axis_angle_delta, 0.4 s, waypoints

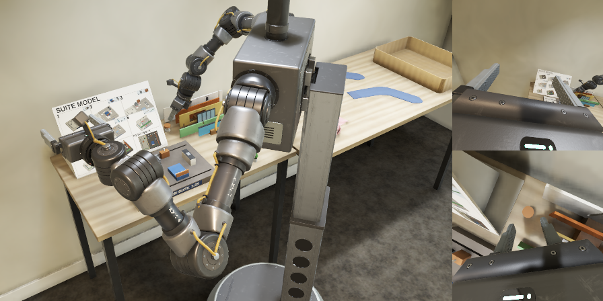R 556 -424 899, 45 -3 -89, -6 -100 0, 52. L 465 441 1407, 82 -56 -7, -57 -82 -6, 110. Base. Camera -133 1226 2022, 21 -77 -60, -97 -26 1

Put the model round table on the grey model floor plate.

right position: 3.7 -0.5 -6.9; rotation: 0.12 -0.16 0.98 1.6; gripper: 5.5
left position: 0.1 0.1 -0.1; rotation: -0.64 0.54 0.54 0.1
base: 0.0 0.0 0.0
